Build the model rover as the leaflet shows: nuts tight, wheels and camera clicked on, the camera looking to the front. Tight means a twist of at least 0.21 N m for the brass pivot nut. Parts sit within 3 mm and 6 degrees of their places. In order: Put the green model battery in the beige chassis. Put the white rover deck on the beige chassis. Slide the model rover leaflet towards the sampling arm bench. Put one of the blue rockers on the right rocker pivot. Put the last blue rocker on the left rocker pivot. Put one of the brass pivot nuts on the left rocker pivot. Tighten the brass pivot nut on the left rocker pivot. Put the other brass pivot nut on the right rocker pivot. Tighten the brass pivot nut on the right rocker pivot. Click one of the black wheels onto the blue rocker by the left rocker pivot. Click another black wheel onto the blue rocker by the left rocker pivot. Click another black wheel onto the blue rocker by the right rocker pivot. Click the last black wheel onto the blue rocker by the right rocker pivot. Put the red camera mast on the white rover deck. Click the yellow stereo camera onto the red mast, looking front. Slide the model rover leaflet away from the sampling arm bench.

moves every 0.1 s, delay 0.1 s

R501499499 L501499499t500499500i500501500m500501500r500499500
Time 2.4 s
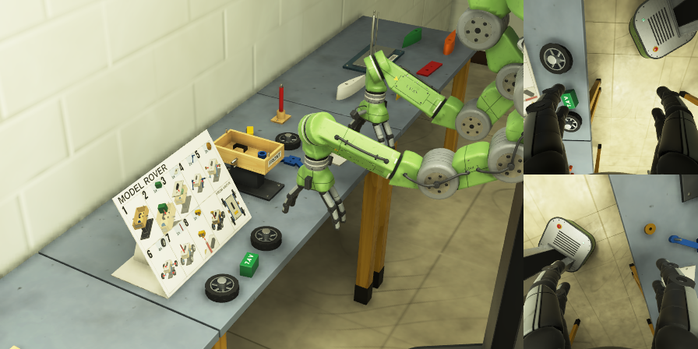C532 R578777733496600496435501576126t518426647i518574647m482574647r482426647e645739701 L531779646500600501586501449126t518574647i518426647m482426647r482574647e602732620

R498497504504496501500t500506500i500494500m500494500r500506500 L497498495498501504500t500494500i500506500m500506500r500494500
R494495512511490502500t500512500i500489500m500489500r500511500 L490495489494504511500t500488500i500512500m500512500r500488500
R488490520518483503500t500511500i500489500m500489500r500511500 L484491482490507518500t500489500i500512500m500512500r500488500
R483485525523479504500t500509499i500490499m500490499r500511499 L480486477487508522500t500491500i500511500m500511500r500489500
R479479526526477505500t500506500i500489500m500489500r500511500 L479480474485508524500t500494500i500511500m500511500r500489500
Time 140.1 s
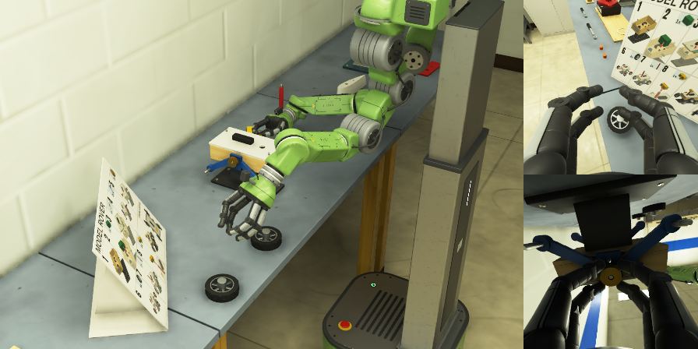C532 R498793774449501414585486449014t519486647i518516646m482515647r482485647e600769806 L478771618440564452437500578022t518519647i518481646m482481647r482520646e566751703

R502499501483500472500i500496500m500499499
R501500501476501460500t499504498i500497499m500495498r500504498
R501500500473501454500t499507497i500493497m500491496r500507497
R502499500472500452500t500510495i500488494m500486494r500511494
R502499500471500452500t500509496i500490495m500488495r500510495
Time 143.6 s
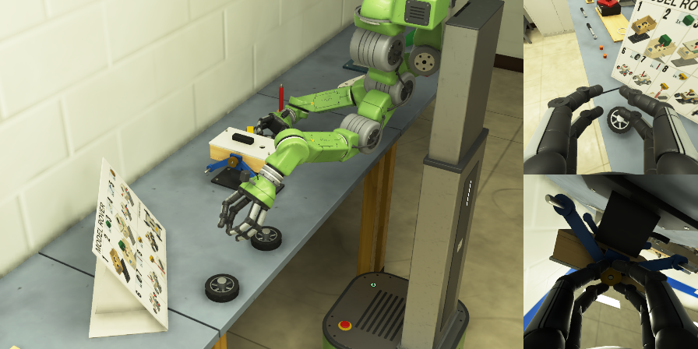C532 R498793774449500414578542453002t519492646i518510645m482511646r482490646e595757807 L478771618440564452437500578022t518519647i518481646m482481647r482520646e566751703

Rt499505498i500493497m500492497r500508497
Rt499504498i500494498m500494498r500507497
R502499501500500501500t500501499i500498499m500498499r500502499
R502499501501500503500t500499500i500501500m500501500r500499500
R502499501504500507500t500499500i500501500m500501500r500499500
R502499501508500513500t500498500i500502500m500502500r500499500
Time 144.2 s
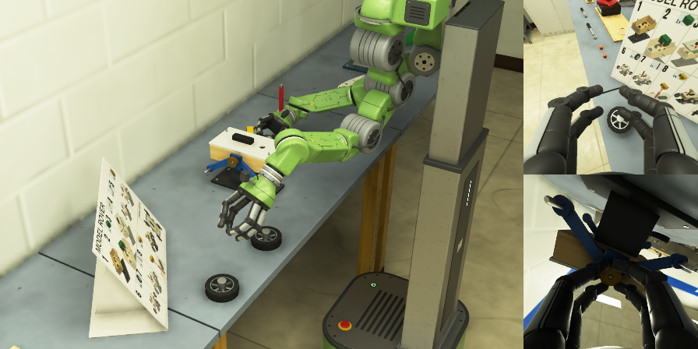C532 R498793774449500414578543454004t519491646i518511645m482512646r482488646e595757807 L478771618440564452437500578022t518519647i518481646m482481647r482520646e566751703

R502499502517500528500t500497500i500502500m500503500r500498500
R502500503525500543500t499493500i500505500m500506500r500495500
R502500502530500551500t499492501i500507501m500507500r500494500
R502500501531499552500m500506500
R501499500531499552500i500503501m500502500r500498500
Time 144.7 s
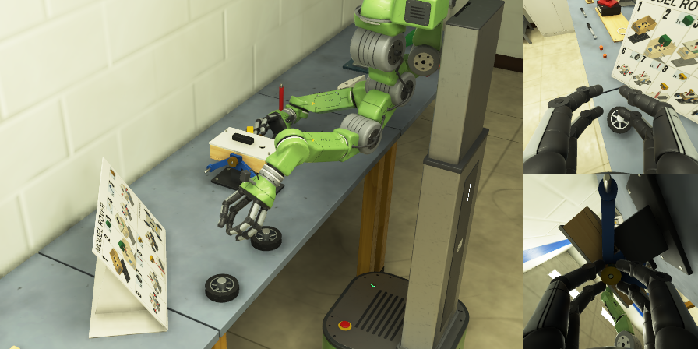C532 R498793774448500414539589477017t519484646i518517645m482517646r482484646e597760807 L478771618440564452437500578022t518519647i518481646m482481647r482520646e566751703

R501499500531500553500t499500500i500500501
R502500499531500553500
R502499500531500553500i500499500
R501499500531500553500
R501499501531500552500t501500500
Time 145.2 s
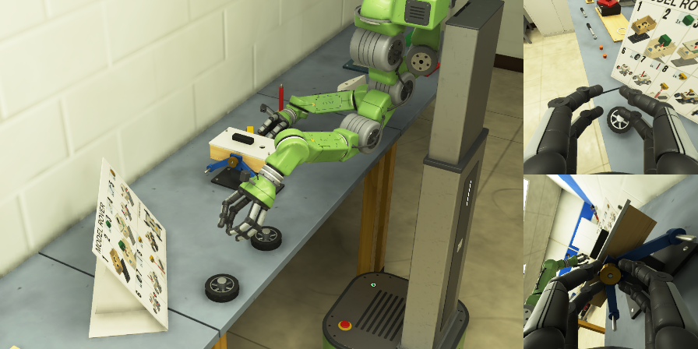C532 R498793774449500414450581530021t518482647i518519647m482519646r482481646e598764806 L478771618440564452437500578022t518519647i518481646m482481647r482520646e566751703

R501499500531499552500
R501499500531499552500
R501499500531500553500
R502500500531500552500
R501499501531500553500
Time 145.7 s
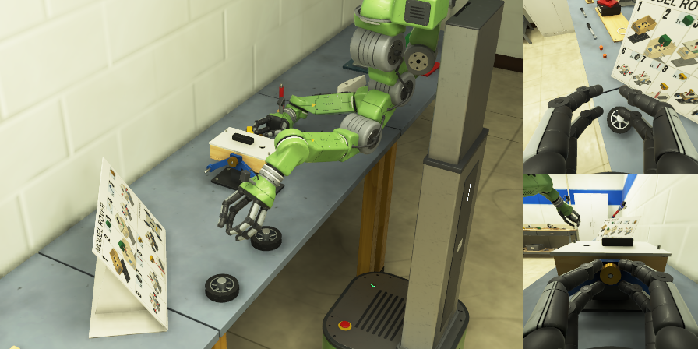C532 R498793774448500414417475550021t519482647i518519647m482519646r482481646e600767806 L478771618440564452437500578022t518519647i518481646m482481647r482520646e566751703

R501499501531499553500
R501499500531499552500
R501499500531500552500
R501500500531500552500
R502500500531500552500
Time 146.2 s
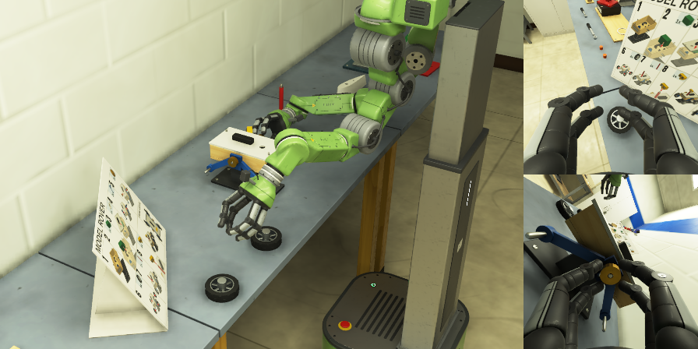C532 R498793774449500414472405516021t519482647i518519647m482519646r482481646e600768806 L478771618440564452437500578022t518519647i518481646m482481647r482520646e566751703

R502499500531500553500
R501499500531500553500
R501499500531500552500
R501499500531500552500
R500500499531500552500
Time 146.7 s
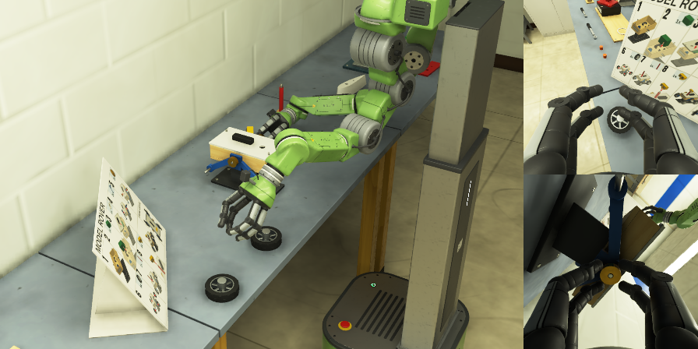C532 R498793774449500414560428464021t519482647i518519647m482519646r482481646e600769806 L478771618440564452437500578022t518519647i518481646m482481647r482520646e566751703

R500499499529500549500
R501499499519500531500
R501499500508500512500
hold
hold
